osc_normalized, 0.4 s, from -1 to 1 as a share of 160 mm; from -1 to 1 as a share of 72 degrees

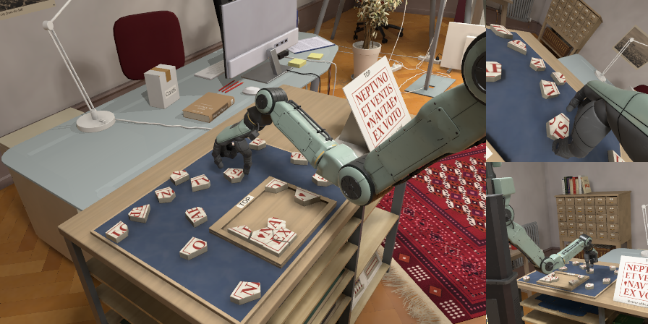R 659 -339 54, 0 0 -100, 99 -14 0, 45, tips 19 12 149, 20 99 150, 8 52 89, -13 48 79. Base. Camera 276 681 777, 27 -79 -55, -96 -29 -5

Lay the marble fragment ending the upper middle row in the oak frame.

[0.003, -0.004, -0.098, 0.000, 0.000, 0.000, 0.38, 0.002, 0.027, 0.000, 0.000, -0.023, 0.000, -0.006, 0.000, -0.001, 0.000, 0.000, 0.007, 0.000, 0.000, 0.000]
